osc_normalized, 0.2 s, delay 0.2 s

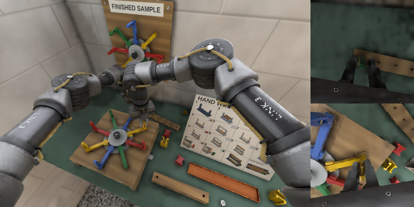R 488 57 135, -8 -4 -100, 39 -92 0, 13. L 701 135 45, 21 -12 -97, -50 -86 0, 24. Base. Head 0 47. Camera 130 0 669, 68 0 -73, 0 -100 0

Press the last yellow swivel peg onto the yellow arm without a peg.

[0.006, 0.000, 0.012, 0.000, 0.000, 0.000, 0.99, 0.000, 0.000, 0.000, 0.000, 0.000, 0.000, 0.56, 0.000, 0.000, 0.000, 0.000, 0.000]
